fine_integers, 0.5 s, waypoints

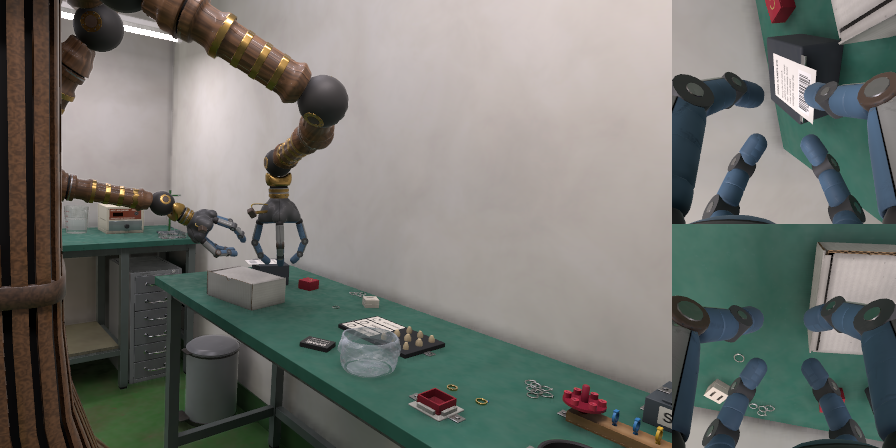R 553 1 977, 6 -5 -100, 40 92 -2, 58, tips 0 -39 179, 38 0 179, 0 39 179, -38 0 179. L 528 324 963, 86 -15 -48, -46 -63 -63, 57, tips 0 38 179, 38 0 179, 0 -38 179, -39 0 179. Base. Camera -51 -1320 1270, 51 85 -12, 86 -51 6
55322,66,97684,6239,30115,-519,5782,0,-3874,17873,3820,-27,17899,41,3869,17882,-3816,-22,17891,52828,32428,96252,-21783,11518,-13870,5697,0,3846,17881,3817,27,17872,36,-3811,17906,-3863,-50,17902,0,0,0

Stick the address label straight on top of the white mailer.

55388,132,97724,6235,30109,-544,5829,0,-3830,17894,3902,-26,17874,41,3911,17912,-3881,-22,17866,54917,32984,93759,-21820,10979,-13962,5686,0,3796,17824,3806,28,17877,37,-3802,17910,-3874,-45,17898,-8,16,-3
